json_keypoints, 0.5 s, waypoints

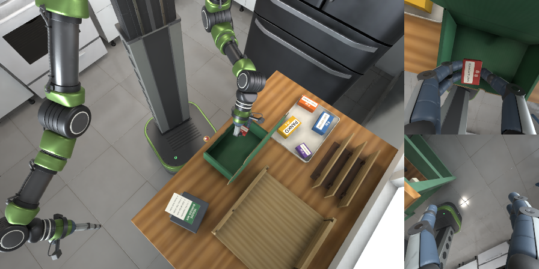R 427 -634 92, 6 -5 -100, -29 -96 3, 126, tips 0 -75 146, 12 74 147, -12 74 147. L 437 106 127, 16 12 -98, 41 -91 -4, 29, tips 0 23 145, 12 -23 147, -12 -24 147. Base. Camera 681 -261 993, -33 22 -92, 55 84 0
{"right": {"points": [420.2, -628.1, 211.5, 448.8, -564.4, 89.6, 405.8, -704.0, 94.1], "thumb": [0.0, -74.8, 145.6], "index": [11.5, 73.6, 146.7], "middle": [-11.5, 73.6, 146.7]}, "left": {"points": [417.2, 92.1, 244.3, 446.7, 83.5, 125.7, 426.5, 128.5, 127.7], "thumb": [0.0, 22.9, 145.1], "index": [11.5, -23.3, 146.7], "middle": [-11.5, -23.8, 146.6]}, "base": [0.0, 0.0, 0.000]}

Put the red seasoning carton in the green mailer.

{"right": {"points": [420.2, -628.4, 211.2, 448.9, -564.6, 89.4, 406.0, -704.2, 93.8]}, "left": {"points": [431.0, 8.5, 236.3, 462.0, -1.3, 119.5, 453.1, 32.4, 119.5], "thumb": [0.0, 16.2, 142.7], "index": [11.5, -16.2, 144.8], "middle": [-11.5, -17.7, 145.5]}, "base": [0.1, 0.0, 0.000]}
